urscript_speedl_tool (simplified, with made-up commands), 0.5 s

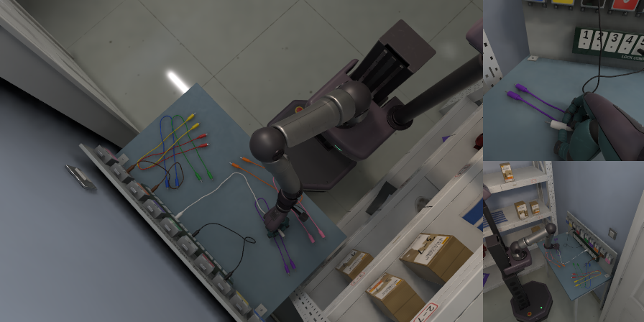R 151 1500 -54, 28 86 -43, -84 0 -55, 2, tips 17 34 106, 19 58 107, 6 43 73, -10 40 66, -21 39 60. Base. Camera 1497, 0 99 15, 100 0 0

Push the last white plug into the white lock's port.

speedl(in_tool([0.058, 0.035, -0.156, -0.22, 0.00, 0.42]), a=5)
rq_move(254)
set_thumb([0.001, 0.020, -0.009])
set_index([0.003, -0.018, -0.009])
set_middle([0.001, 0.000, -0.010])
set_ring([0.000, 0.000, -0.008])
set_little([0.002, 0.002, -0.008])
set_base([0.000, 0.000, 0.000])
